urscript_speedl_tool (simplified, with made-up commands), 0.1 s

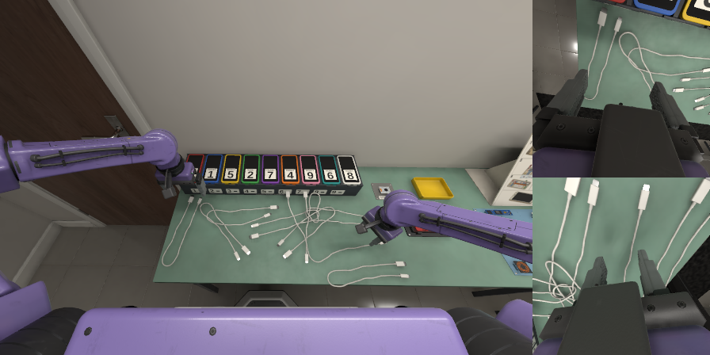R 347 671 230, -1 100 1, 49 1 -87, 48. L -258 563 338, 1 100 0, 100 -1 0, 94. Base. Head 0 55. Camera 1540, 0 82 57, 100 0 0

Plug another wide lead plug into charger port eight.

right: speedl(in_tool([0.125, 0.174, 0.003, 0.02, 0.02, 0.70]), a=5)
right: rq_move(121)
left: speedl(in_tool([0.000, 0.000, 0.000, 0.00, 0.00, 0.00]), a=5)
left: rq_move(0)
set_base([0.000, 0.000, 0.00])
set_head([0.00, 0.00])
